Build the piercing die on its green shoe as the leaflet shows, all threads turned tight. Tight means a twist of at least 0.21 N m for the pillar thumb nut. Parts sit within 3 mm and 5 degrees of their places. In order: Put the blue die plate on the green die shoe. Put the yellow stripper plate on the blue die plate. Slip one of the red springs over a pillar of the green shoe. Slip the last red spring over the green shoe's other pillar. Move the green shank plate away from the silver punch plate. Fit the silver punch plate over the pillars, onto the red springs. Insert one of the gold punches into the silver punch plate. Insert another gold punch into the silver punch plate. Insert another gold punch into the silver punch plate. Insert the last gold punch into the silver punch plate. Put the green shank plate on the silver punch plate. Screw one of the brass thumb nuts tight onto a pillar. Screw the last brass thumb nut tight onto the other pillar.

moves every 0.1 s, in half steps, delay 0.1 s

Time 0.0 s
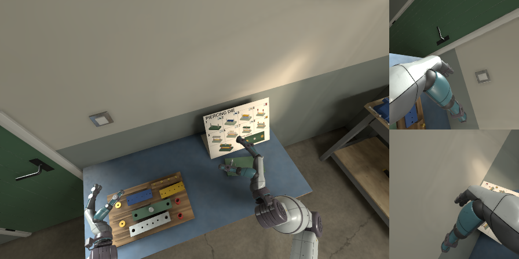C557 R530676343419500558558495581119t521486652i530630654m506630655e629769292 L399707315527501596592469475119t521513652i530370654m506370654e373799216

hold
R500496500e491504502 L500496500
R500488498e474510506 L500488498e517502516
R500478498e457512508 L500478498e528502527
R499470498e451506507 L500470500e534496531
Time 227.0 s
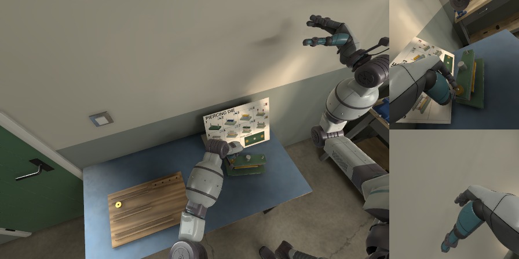C557 R602602429409500541541495591119t521486652i530630654m506630655e660717387 L543753374500600501421501439000t513453649i525431652m509444579e486712255

L497510497498510500500t509495500i501508498
L497510495498510500500t508499500i500504499
L497510495498516501500t507502501i500501500
L499512496498524501500t507505502i500499501
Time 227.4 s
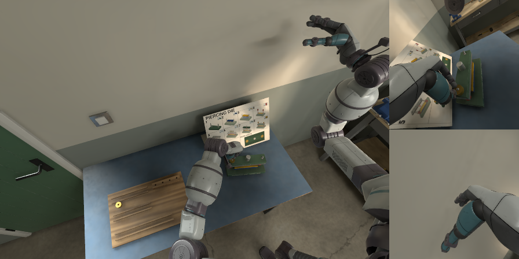C557 R602602429409500541541495591119t521486652i530630654m506630655e660717387 L543753374501600501417501445000t516453650i525430653m509444579e487712257

L499512496498528501500t505506502i500498501m500500501
L501512496498528500500t503507502i499497501m500501502
L501512494498528501500t502507502i500496501m500501504e509494523
L501514494498528501500t501507502i499496501m500501505e509492523
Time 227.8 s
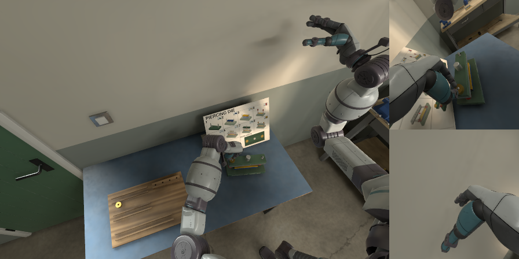C557 R602602429409500541541495591119t521486652i530630654m506630655e660717387 L543753375501600501408501461000t521455651i524428653m509445580e489711262

L499514496498520501500m500501505
Lt500504501i499497501m500500505
L501514494i499496501m500500504
Lm500500503
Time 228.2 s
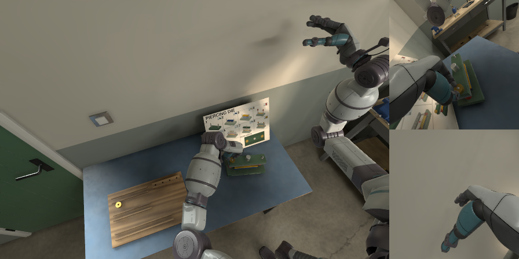C557 R602602429409500541541495591119t521486652i530630654m506630654e660717387 L543753375501600501404501472005t521462653i524427654m509446586e490709264

L500500500500500500500t500500501i499495501m500500503
Li499494502m500500503
Lt500499500i499493502m500500503
L500502500m500500503
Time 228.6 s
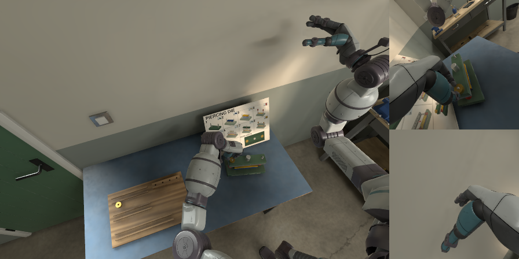C557 R602601429409500541541495591119t521486652i530630654m506630655e660717388 L543753375501600501404501472008t521462654i523422655m509446590e490710264

hold
Lt500502500
Lt500505500i500497499
Lt500508500i499494499
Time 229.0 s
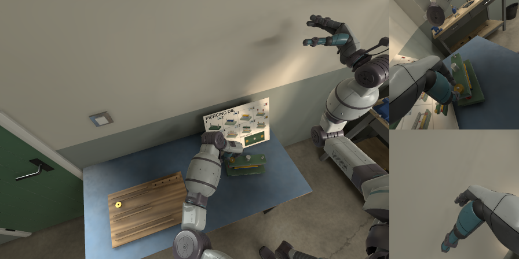C557 R602601429409500541541495591119t521486652i530630654m506630655e660717388 L543753375501600501404501472009t521462653i523420656m509446592e490710264

Lt500510500i499491499
Lt500509500i499492500
hold
hold
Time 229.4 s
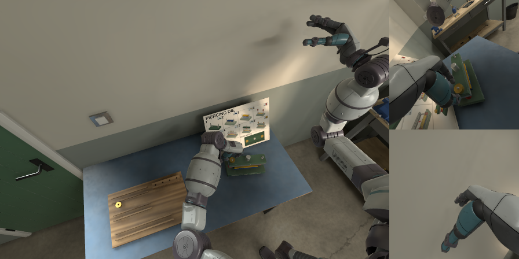C557 R602601429409500541541495591119t521486652i530630654m506630655e660717388 L543753375501600501404501472024t521473653i522411655m509446592e490710264

hold
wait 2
L500482502t500499500
L500468502
L501472494
